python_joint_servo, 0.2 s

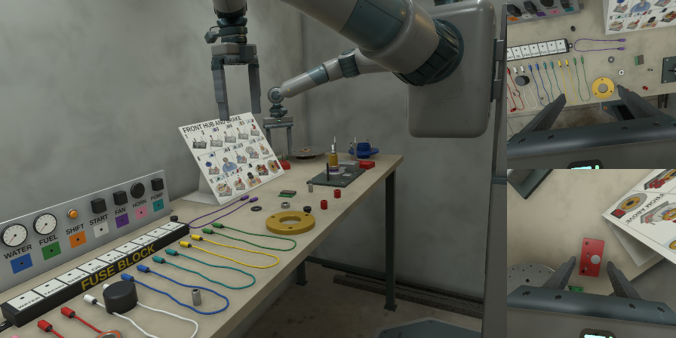R joints 93 32 -113 66 -78 71 -101, 745 -306 67, 0 0 -100, 75 66 0, 76. L joints 137 55 -124 121 -65 84 -123, 481 312 319, 0 0 -100, 0 -100 0, 128. Torso joints 706. Base. Camera -67 1048 394, 56 -79 -24, -82 -56 -9
right.servo_j([1.626, 0.565, -1.980, 1.144, -1.362, 1.244, -1.762])
right.gripper.move(0.076)
left.servo_j([2.392, 0.961, -2.161, 2.107, -1.135, 1.457, -2.155])
left.gripper.move(0.128)
torso.move(0.706)
base.move(0.000, 0.000, 0.000)

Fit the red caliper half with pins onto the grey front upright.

right.servo_j([1.573, 0.552, -1.982, 1.117, -1.382, 1.200, -1.767])
